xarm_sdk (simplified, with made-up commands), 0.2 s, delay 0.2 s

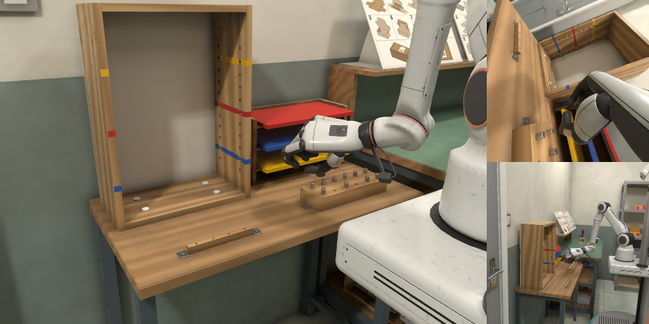R 584 -80 98, 67 -2 -74, 48 78 41, 3, tips 25 49 155, 25 84 157, 9 62 106, -14 57 94, -30 56 85. Base. Camera -181 561 480, 80 -49 -35, -52 -85 0
arm.set_servo_cartesian([583.9, -80.1, 98.5, 151.2, 32.5, 132.2])
arm.set_gripper_position(19)
arm.move_thumb(24.7, 48.6, 154.5)
arm.move_index(25.3, 84.3, 156.7)
arm.move_middle(9.1, 61.7, 105.8)
arm.move_ring(-13.7, 56.9, 93.5)
arm.move_little(-30.4, 55.7, 84.7)
base.move(0.0, 0.0, 0.0)

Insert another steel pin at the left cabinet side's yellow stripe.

arm.set_servo_cartesian([575.7, -119.7, 71.1, 162.8, 38.1, 139.3])
arm.set_gripper_position(21)
arm.move_thumb(24.5, 48.4, 155.1)
arm.move_index(25.1, 84.5, 156.8)
arm.move_middle(9.0, 61.6, 105.2)
arm.move_ring(-13.8, 57.2, 92.7)
arm.move_little(-30.3, 55.8, 84.0)
base.move(0.0, 0.1, 0.0)
